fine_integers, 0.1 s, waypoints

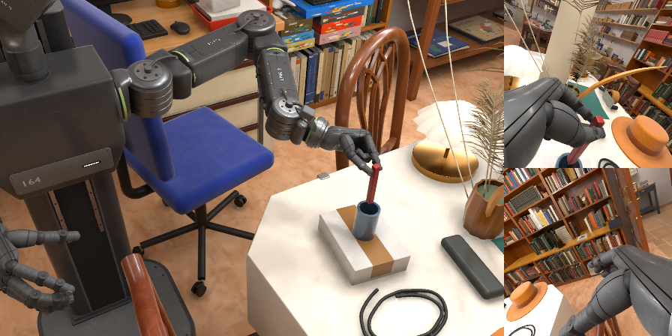R 480 -30 1087, 27 88 -39, 96 -27 6, 81, tips 13 -10 103, 18 89 104, 3 90 105, -11 90 102, -24 88 86. L 435 529 999, 92 5 -38, 1 -100 -9, 3, tips 12 -27 105, 13 -47 106, 5 -37 56, -8 -35 50, -18 -34 45. Camera 934 -1 1568, -68 36 -64, 47 88 0
47984,-3024,108741,-17203,-13591,-12007,8060,1252,-1035,10329,1776,8898,10428,330,8962,10528,-1056,8989,10218,-2366,8784,8576,43510,52892,99854,-25462,620,-16967,260,1243,-2660,10508,1335,-4679,10641,514,-3681,5614,-801,-3462,4983,-1838,-3385,4500

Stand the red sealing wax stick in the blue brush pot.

47998,-3038,108742,-17192,-13590,-12021,8060,1252,-1034,10330,1776,8898,10428,330,8961,10529,-1056,8989,10218,-2366,8784,8576,43510,52892,93854,-25491,471,-17172,0,1373,-3538,10303,1451,-3912,10431,512,-3757,5505,-805,-3504,4979,-1821,-3385,4507
